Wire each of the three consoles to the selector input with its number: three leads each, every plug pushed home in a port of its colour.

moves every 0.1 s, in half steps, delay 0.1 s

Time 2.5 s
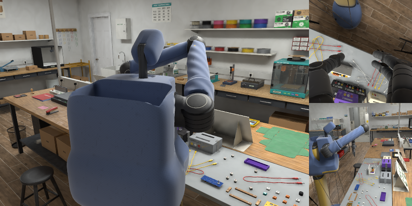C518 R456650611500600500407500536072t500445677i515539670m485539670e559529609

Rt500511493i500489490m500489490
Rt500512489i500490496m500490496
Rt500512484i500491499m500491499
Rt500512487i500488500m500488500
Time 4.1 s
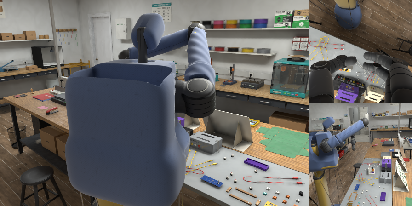C518 R456630610500600500407500536014t500480658i515516660m485516660e559509608

R498464498e502466504
R498476498e500476504
R498492498
hold
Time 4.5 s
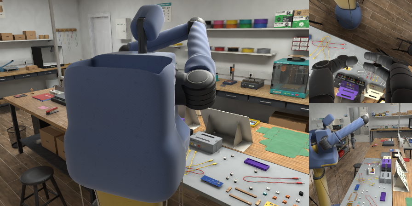C518 R456625610500600500407501536014t500481659i515518660m485518660e558504609

hold
hold
hold
B500502500
B502507502
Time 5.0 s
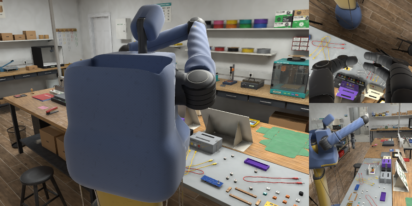C518 R456625610500600500407500536014t500481659i515518660m485518660e558504609

B505515504
B507525506
B509533508
B511540510
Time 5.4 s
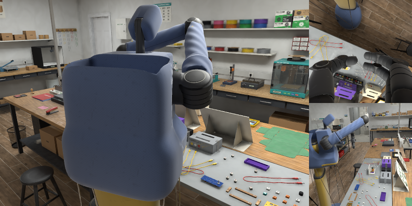C518 R448625615500600500406500535014t500481659i515518660m485518660e547504617

B513548512
B514554513
B515557514
B516561515
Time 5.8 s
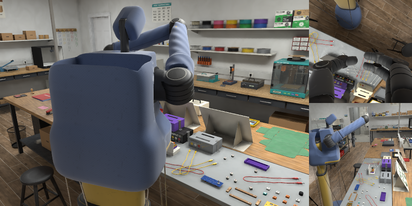C518 R424625627500600500405500531014t500481659i515518660m485518660e523504633

B517563516
B517564516
B517564516
B517562515
